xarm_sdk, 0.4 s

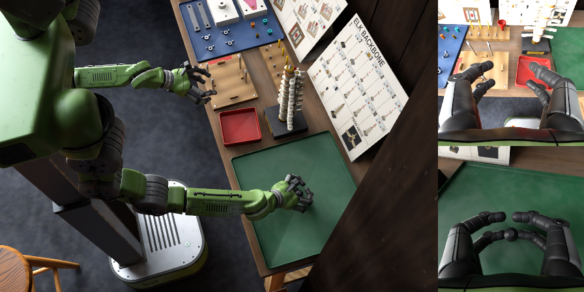R 605 -243 850, 77 21 -60, 26 -97 0, 8, tips 19 -15 128, 18 9 127, -18 17 130, -18 -17 130. L 391 164 1000, 80 0 -60, 0 -100 0, 60, tips 18 38 147, 18 -38 147, -18 -38 146, -18 37 146. Base. Camera 270 -706 2196, 7 47 -88, 96 -28 -7
right.set_servo_cartesian([605.0, -243.4, 849.8, 180.0, -52.8, 15.1])
right.set_gripper_position(53)
right.move_thumb(18.5, -14.6, 128.3)
right.move_index(18.4, 9.3, 126.9)
right.move_middle(-18.4, 17.3, 130.2)
right.move_ring(-18.4, -17.3, 130.1)
left.set_servo_cartesian([391.1, 163.6, 999.7, -179.8, -53.0, -0.3])
left.set_gripper_position(402)
left.move_thumb(18.4, 37.8, 146.7)
left.move_index(18.4, -37.8, 146.9)
left.move_middle(-18.4, -37.8, 146.5)
left.move_ring(-18.4, 37.5, 146.3)
base.move(0.0, 0.0, 0.0)

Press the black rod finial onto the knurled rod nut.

right.set_servo_cartesian([606.0, -237.7, 900.5, 180.1, -53.1, 14.7])
right.set_gripper_position(105)
right.move_thumb(18.5, -15.8, 130.7)
right.move_index(18.4, 15.9, 130.9)
right.move_middle(-18.4, 15.2, 131.2)
right.move_ring(-18.4, -15.2, 130.9)
left.set_servo_cartesian([391.0, 163.7, 999.7, -179.9, -52.9, -0.2])
left.set_gripper_position(407)
left.move_thumb(18.4, 38.1, 147.0)
left.move_index(18.4, -38.5, 146.9)
left.move_middle(-18.4, -37.8, 146.4)
left.move_ring(-18.4, 37.6, 146.2)
